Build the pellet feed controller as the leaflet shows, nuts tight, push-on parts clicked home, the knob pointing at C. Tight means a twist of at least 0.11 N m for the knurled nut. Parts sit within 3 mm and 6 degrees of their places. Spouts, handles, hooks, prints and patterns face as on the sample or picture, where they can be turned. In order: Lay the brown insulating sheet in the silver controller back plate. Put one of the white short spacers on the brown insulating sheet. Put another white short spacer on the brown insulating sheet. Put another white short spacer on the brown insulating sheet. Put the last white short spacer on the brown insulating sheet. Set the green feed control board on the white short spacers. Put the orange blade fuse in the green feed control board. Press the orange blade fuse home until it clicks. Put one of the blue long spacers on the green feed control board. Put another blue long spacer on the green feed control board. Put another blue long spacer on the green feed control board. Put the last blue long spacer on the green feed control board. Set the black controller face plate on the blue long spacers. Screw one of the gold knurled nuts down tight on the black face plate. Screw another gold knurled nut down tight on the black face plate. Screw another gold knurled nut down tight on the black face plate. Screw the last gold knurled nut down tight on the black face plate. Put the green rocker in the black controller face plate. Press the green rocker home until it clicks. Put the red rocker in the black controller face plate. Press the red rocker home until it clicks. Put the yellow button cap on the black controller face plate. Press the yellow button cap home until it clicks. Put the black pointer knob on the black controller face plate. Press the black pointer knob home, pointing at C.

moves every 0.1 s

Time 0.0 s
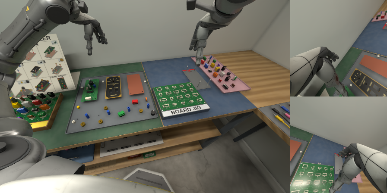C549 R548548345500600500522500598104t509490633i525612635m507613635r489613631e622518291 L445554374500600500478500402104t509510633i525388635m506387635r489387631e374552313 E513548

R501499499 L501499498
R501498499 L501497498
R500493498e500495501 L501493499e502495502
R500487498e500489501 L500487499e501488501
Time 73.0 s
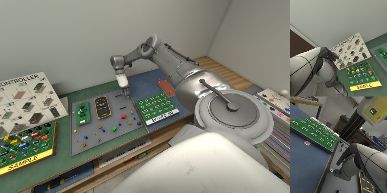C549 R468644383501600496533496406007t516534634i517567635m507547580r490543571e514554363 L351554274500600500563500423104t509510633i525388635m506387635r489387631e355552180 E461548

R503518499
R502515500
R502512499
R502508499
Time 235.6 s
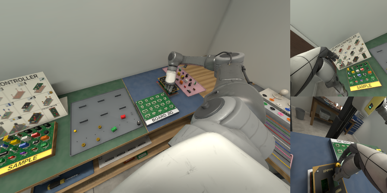C549 R548643391501600500461500408004t517537622i519566623m507549568r489547560e593565350 L351554274500600500563500423104t509510633i525388635m506387635r489387631e355553181 E461548

R502500500501555501500
R503499499501556501500
R503499499501556501500
R502499498501556501500
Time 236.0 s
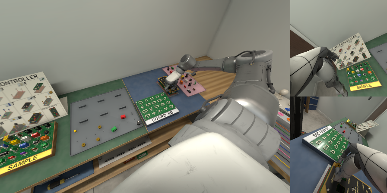C549 R548643391501600500406501466004t517537622i519566623m507549568r489547560e608558339 L351553274500600500563500423104t509510633i525388635m506387635r489387631e354553181 E461548

R502499498501556501500
R502499497501556501500
R502499497501554501500
R501500497501548501500
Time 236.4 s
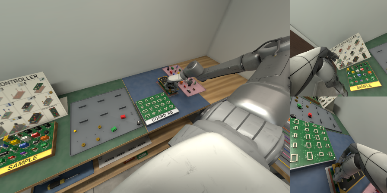C549 R549643391500600499410501544004t517537622i519566624m507549568r489547560e616542331 L350553274500600500563500423104t509510633i525388635m506387635r489387631e354553181 E461548

R500500497501543501500
R498499497501544501500
R499498497501548500500
R501498497501551499500
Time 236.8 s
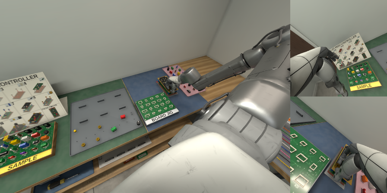C549 R548643391499600500457499590004t517536623i519565623m507549568r489547560e614533332 L350553275500600500563500423104t509510633i525388635m506387635r489387631e354553182 E461548

R503500496500553499500t501511496
R502500496500555499500
R501500496499556498500
R500500497499556498500
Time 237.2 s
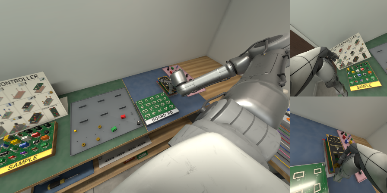C549 R548643390498600500536501593004t517536622i519564623m507549568r489547560e612544336 L350553275500600500563500423104t509510633i525388635m506387635r489387631e354553182 E461548

R500500498499555498500e478546522
R500499498499556498500
R500499499499556498500i501494498e467535524
R500499499499545498500
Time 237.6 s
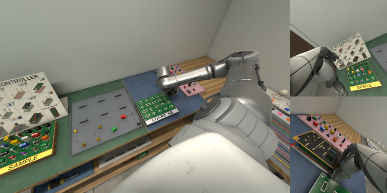C549 R548643390498600501592501539005t517535622i519564623m507549568r489547560e603561345 L350554275500600500563500423104t509510633i525388635m506387635r489387631e355553182 E461548

R500499500499523498500
R501499499499507498500
Rt502513495
hold
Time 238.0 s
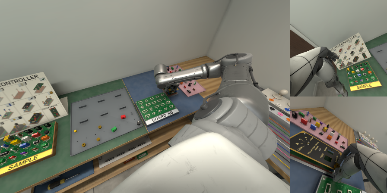C549 R548643389500600500596500527005t517535622i519564623m507549568r489547560e599564347 L351554274500600500563500423104t509510633i525388635m506387635r489387631e354553181 E461548

Rt501507498i500496499
R501499500t500501500i500499500
Rt500499500i500501500
Rt500499500
Rt500499500i500501500
Ri500501500
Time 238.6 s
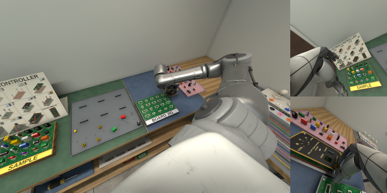C549 R548643390500600500596500527008t517533623i519565623m507549568r489547560e599564347 L351554274500600500563500423104t509510633i525388635m506387635r489387631e354553181 E461548

Rt500496500i500504500
Rt499495499i499506500m500499505r500498505
Rm500499506
Rt500499500m500500506r500499506
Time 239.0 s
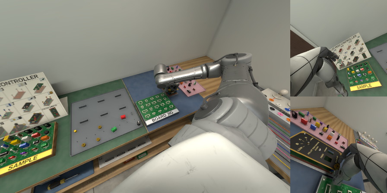C549 R548643390500600500596500527015t516528622i518571623m507548573r489545565e599564347 L351554274500600500563500423104t509510633i525388635m506387635r489387631e354553181 E461548

R500499499500490500500t500501500i499501500m500500506r500499506
R500499500500468500500m500500506r500499505
R500499500500452501500m500499505r500499504
R500498499500446501500m500500502
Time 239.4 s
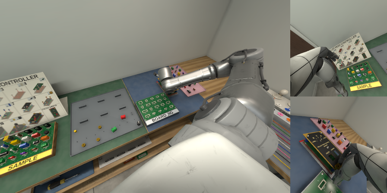C549 R548643390500600499571500570014t516529622i518572623m507547579r489544571e604558343 L351554274500600500563500423104t509510633i525388635m506387635r489387631e355553181 E461548

R500498499501444501500m500500501
R500498499501444501500m500500501
R500499499500444501500
R500499500500444501500
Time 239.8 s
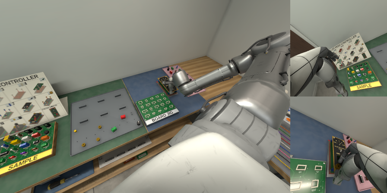C549 R548643391501600500497500600014t516529622i518572624m507547580r489544571e612541335 L350554274500600500563500423104t509510633i525388635m506387635r489387631e354553181 E461548

R501499499500445501500
R501499499500447502500
R500499498499451502500
R502500497499457500500
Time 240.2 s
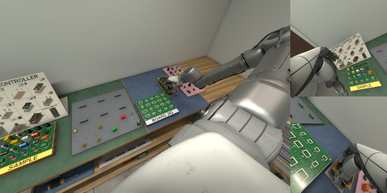C549 R547643391501600501429500571014t516529622i518572624m507547580r489544571e614534332 L350554275500600500563500423104t509510633i525388635m506387635r489387631e354553181 E461548

R503500498499462500500
R503500499499462501500
R501499500499456501500e499535506
R500498500499449501500
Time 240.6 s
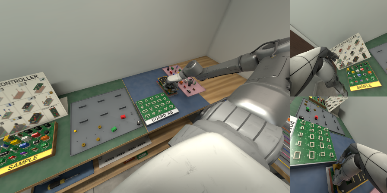C549 R548643391500600501401500516014t516529622i518572624m507547580r489544571e616544332 L350554275500600500563500423104t509510633i525388635m506387635r489387631e354553182 E461548

R501499500499446500500
R500499500499445500500
R499499499499445500500
R499498499499444499500
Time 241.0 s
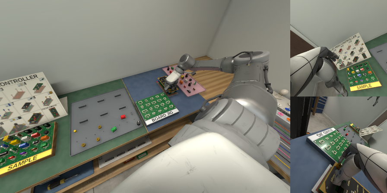C549 R548643391499600501421499439014t516529622i518572624m507547580r489544571e607559340 L350554274500600500563500423104t509510633i525388635m506387635r489387631e354553181 E461548

R498498499500444499500
R498498499500445499500e459510529
R498498498499445498500
R499497498500445498500
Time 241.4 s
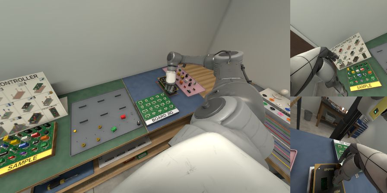C549 R548643390499600500491500400014t516529622i518572624m507547580r489544571e592564351 L351554274500600500563500423104t509510633i525388635m506387635r489387631e354553181 E461548

R499498498500444499500
R499498497500449499500
R499498498500470499500
R500498499500490499500
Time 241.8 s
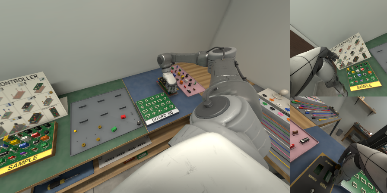C549 R548643390499600500547500412014t516529622i518572624m507547580r489544571e586562355 L351554274500600500563500423104t509510633i525388635m506387635r489387631e355553181 E461548

hold
hold
R499500498t500502500i500498500
R498500498500500499500t501505500i501495500
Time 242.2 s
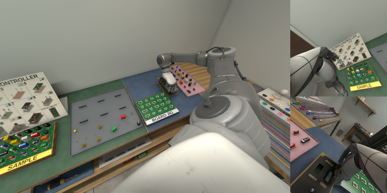C549 R548643390500600500547500412013t516530622i518571624m507547580r489544571e585562355 L351554274500600500563500423104t509510633i525388635m506387635r489387631e354553181 E461548

hold
Rt501505500i501495500
Rt501505500i500495500
R501499498500504500500t500499500i500495500
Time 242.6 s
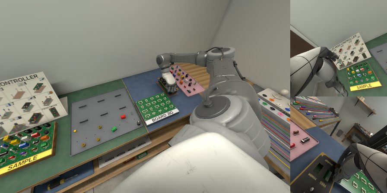C549 R547643390501600500546500411006t517534623i518566624m507547580r489544571e585562355 L351554274500600500563500423104t509510633i525388635m506387635r489387631e355553181 E461548

R500499499500523500500t500502499i500498499
R500499500500543500500t501506498i501495497m500500498r500500498
R500499500500553501500t501512497i501492496m500500496r500500497
R501499500501555501500t501512496i502490495r500500497
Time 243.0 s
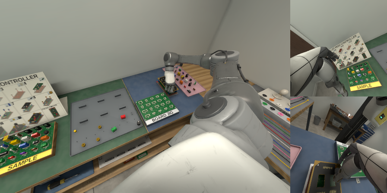C549 R547643390501600499486499401005t517535622i518565623m507547577r489544569e589564352 L351554274500600500563500423104t509510633i525388635m506387635r489387631e354553181 E461548

R502499500501555501500t501511497m500500497r500500497
R501499499500555501500t501510497m500500497r500500497
R501498499500556501500t501510497m500500497r500500497
R502498499501555501500t500511497m500500497r500500497
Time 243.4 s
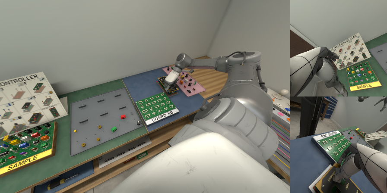C549 R547643391501600499418500443004t517536622i519565623m507547574r489544565e603561343 L351554274500600500563500423104t509510633i525388635m506387635r489387631e354553181 E461548

R502498498501555501500t500510497m500500497r500501497
R501498498501556501500t500510497m500500497r500501497
R501499498501556501500t500510497m500500497r500501497
R501499498501555500500t500510497i501489496m500500497r500501498
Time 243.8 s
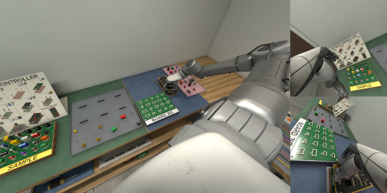C549 R547643391500600499402500522004t517536622i519566623m507547570r489545562e615547333 L350554274500600500563500423104t509510633i525388635m506387635r489387631e354553181 E461548

R501499498501553500500t500510497m500501498r500501498
R499498498502551501500t501510497m500501498r500501499
R498498498502552501500t500510496i502489495m500501499
R499498499501554500500t501510496
